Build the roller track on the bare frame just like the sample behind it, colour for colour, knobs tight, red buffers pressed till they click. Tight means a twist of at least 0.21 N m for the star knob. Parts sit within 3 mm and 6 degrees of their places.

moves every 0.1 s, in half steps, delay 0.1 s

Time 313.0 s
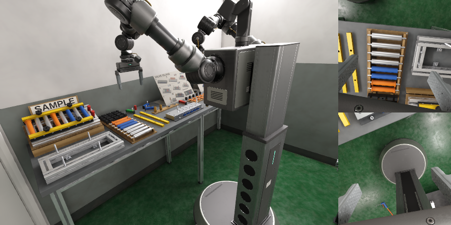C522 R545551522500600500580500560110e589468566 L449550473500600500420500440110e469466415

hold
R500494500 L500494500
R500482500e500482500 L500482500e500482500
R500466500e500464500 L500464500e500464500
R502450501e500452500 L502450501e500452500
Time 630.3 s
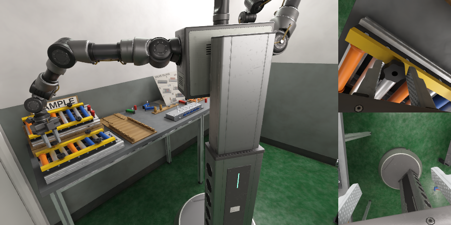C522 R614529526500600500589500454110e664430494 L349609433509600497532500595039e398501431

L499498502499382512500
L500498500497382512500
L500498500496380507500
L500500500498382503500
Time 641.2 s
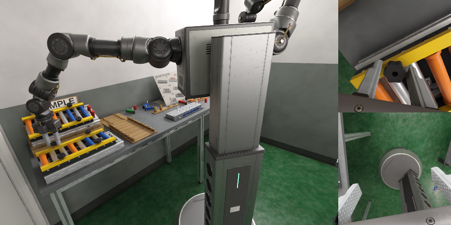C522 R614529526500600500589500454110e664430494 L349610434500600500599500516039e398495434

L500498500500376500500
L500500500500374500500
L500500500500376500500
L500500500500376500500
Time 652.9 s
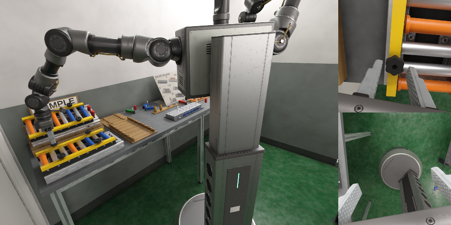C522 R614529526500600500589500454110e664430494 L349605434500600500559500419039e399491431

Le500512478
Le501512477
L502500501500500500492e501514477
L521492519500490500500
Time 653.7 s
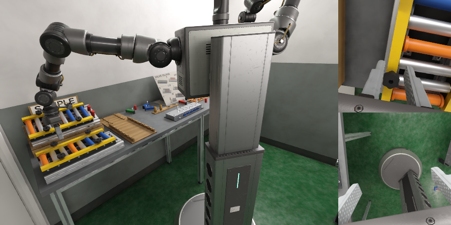C522 R614529526500600500589500454110e664430494 L357603442500600500570500428031e401489423

L598506594500454500500
L598510594501454498500
L598510594501454498500
L598508594499454497500
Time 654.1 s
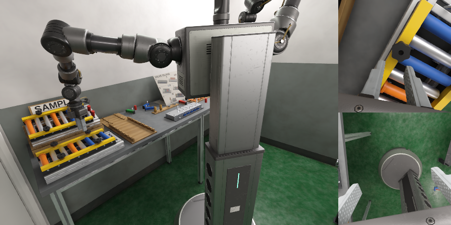C522 R614529526500600500589500454110e664430494 L377603461499600500589501454031e401490423

L599506596498452499500
L598506594500452500500
L598508594500454500500
L588508584500458500500e498612557
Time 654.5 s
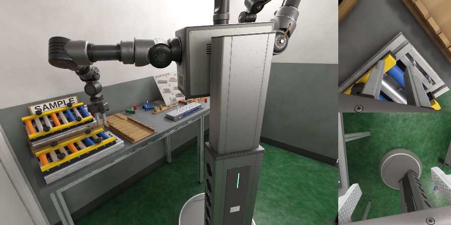C522 R614529526500600500589500454110e664430494 L397605480500600500599500485031e398504428

L574506569500464500500
L563504560500470500500e504556561
L563506557498472499500e504534568
L565504561500470500500e505512581
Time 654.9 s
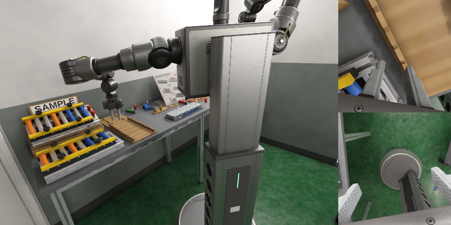C522 R614529526500600500589500454110e664430494 L413606495500600500599500511031e398523439

L569504566500468500500e508504588
L576504573500464500500e515504599
L586506583500458500500e525508616
L595506588500456500500e536504626
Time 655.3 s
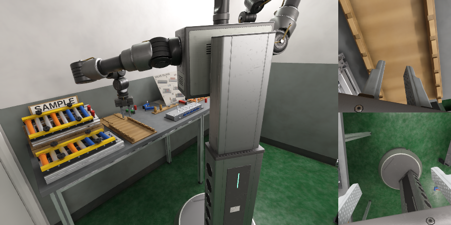C522 R614529526500600500589500454110e664430494 L427607508500600500595500532031e400525457

L598506594500454500500e546506628
L600506595500452500500e558504629
L601508593501452498500e564490623
L601506593501454498500e572472622
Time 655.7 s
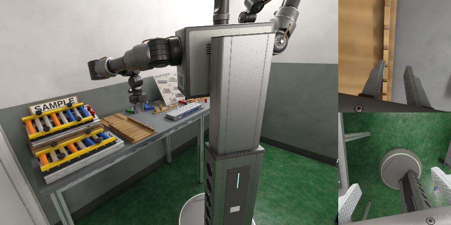C522 R614529526500600500589500454110e664430494 L446609527500600500580501560031e409526483

L597506592500454500500e582460618
L598506594500454500500e596450618
L597506592500454500500e600466602
L597506592500454500500e602494584
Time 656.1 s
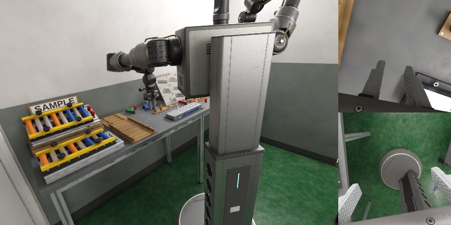C522 R614529526500600500589500454110e664430494 L466610546500600500556500583031e426519507

L598506594501452498500e610516577
L598508594503454499500e615518569
L598508591500454500500e625508561
L592506585500458500500e630500554
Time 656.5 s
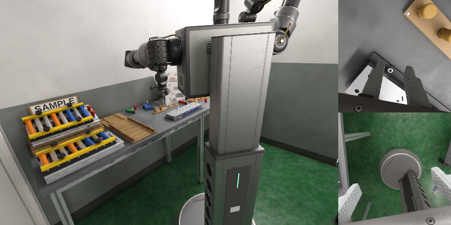C522 R614529526500600500589500454110e664430494 L485612565500600500527500596031e448520524

L584504579502462501500e629502544
L570504567502468501500
L557502555503472499500
L540502541503478499500
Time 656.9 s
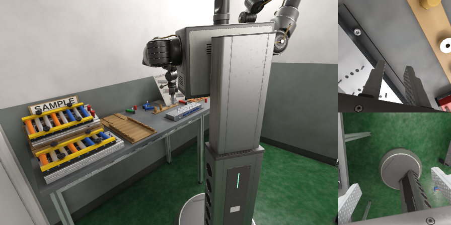C522 R615529526500600500589500454110e664430494 L503613581500600499500501600031e474520533

L526502530502486501500
L518502517500492500500
hold
hold
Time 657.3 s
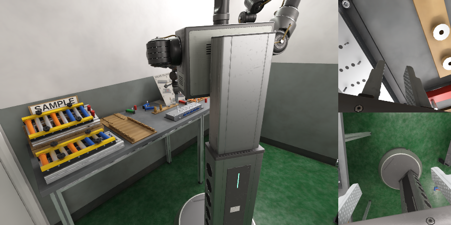C522 R614529526500600500589500454110e664430494 L509613587500600500489500599031e488522534

hold
hold
B500500499
L500500500 B504500491
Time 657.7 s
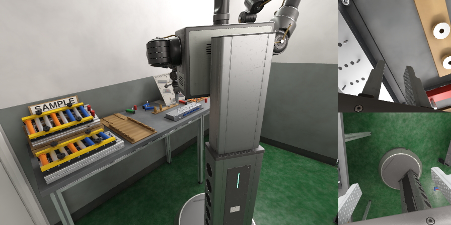C522 R614529526500600500589500454110e664430494 L509613587500600500488500599031e488523534

B512500477
L503502502 B521499460
R503502507 B528499445
L505504506 B533498435
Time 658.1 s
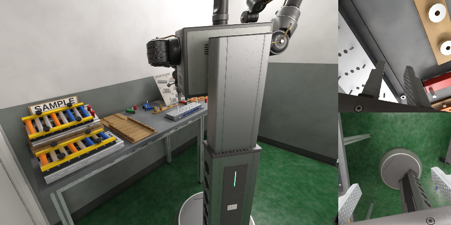C522 R619528526500600500586500448110e666430492 L517613594500600500494500600031e494523543

R506502502 L503500502 B536498429
R504500498 B536498427
B535498431
B532498436
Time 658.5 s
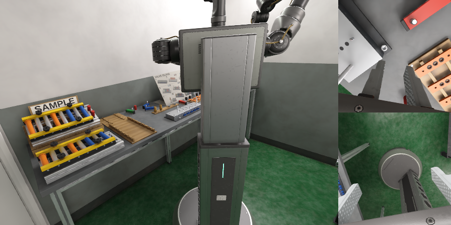C522 R635529528500600500574500433110e674430483 L549613614500600500514500599031e515523567

B526498448
B518499463
R497498498 L497498498 B509499482
hold
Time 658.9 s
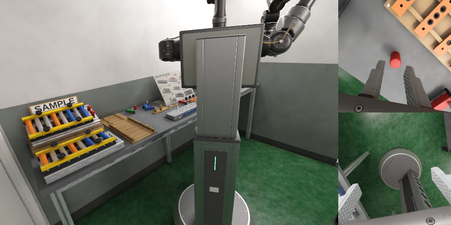C522 R648529526500600500562500422110e679430476 L576613624500600500529500596031e536523584

L492496497
R494498498
hold
L503502502
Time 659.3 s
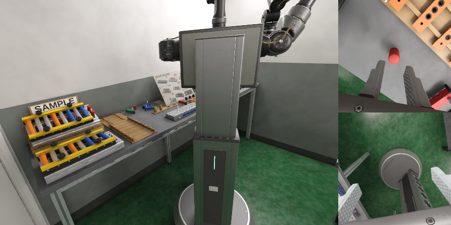C522 R647528525500600500562500421110e679430476 L576613624500600500530500595031e536523585

hold
hold
hold
hold
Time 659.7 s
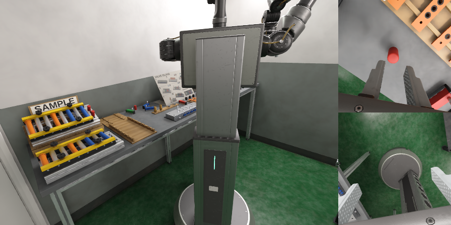C522 R648529526500600500562500421110e679430476 L577613625500600500530500595031e536523585

hold
L500522500
L498542496
L496556495
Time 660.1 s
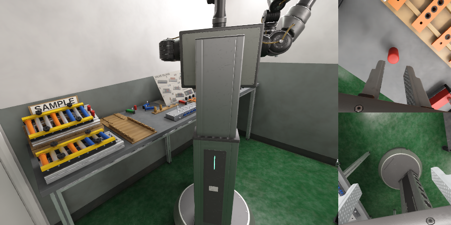C522 R647529526500600500562500421110e679430476 L577614625500600500530500595031e536523584

L498556499
L500550500
L500540500
L502520501
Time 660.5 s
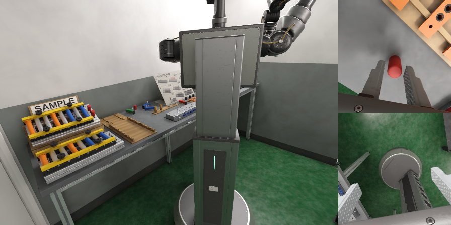C522 R647529526500600500562500421110e679430476 L576625624500600500530500595031e541532581

hold
hold
L498500499500500500469
hold
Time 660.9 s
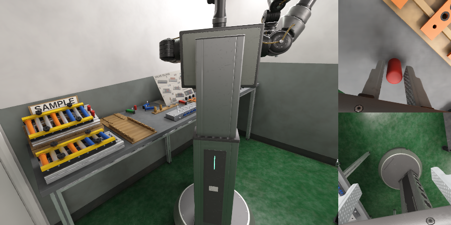C522 R647529526500600500562500421110e679430476 L576628624500600500530500595031e543534579

hold
hold
hold
hold
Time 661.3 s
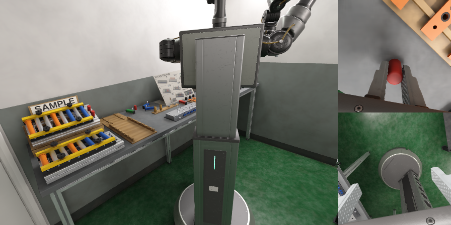C522 R647529526500600500562500421110e679430476 L576628624500600500530500595021e543534579

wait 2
L498480499
L493456496
L478426485
L461408471500498500500
